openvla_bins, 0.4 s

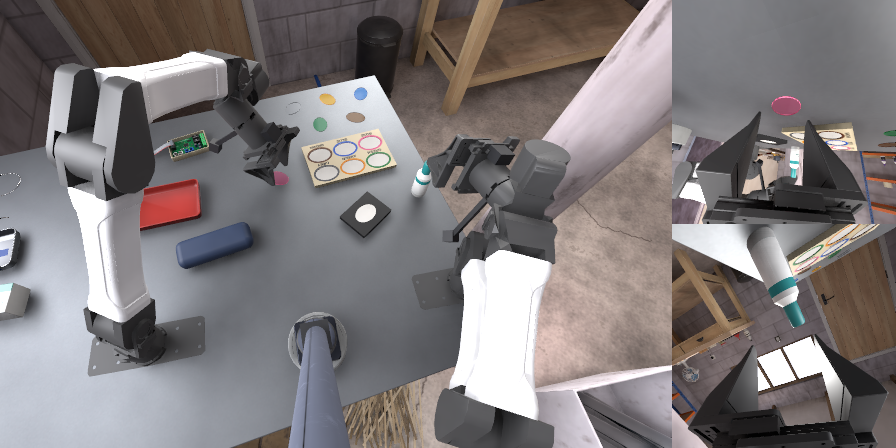R 217 -118 644, -26 -69 67, -95 5 -32, 75. L -134 -118 750, 53 59 61, 40 -81 43, 58. Camera 627, 0 -48 -88

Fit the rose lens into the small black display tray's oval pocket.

128 128 128 128 128 128 255 128 133 135 127 128 129 196
